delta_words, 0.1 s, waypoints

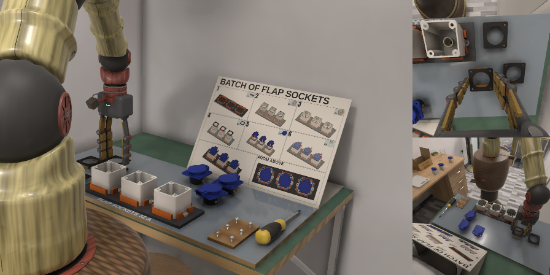R -233 496 1305, 0 100 0, -82 0 57, 62. Camera 559, 1 31 95, 100 -5 0

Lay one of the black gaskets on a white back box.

R up 31 near 14 tipaway 0 close 5
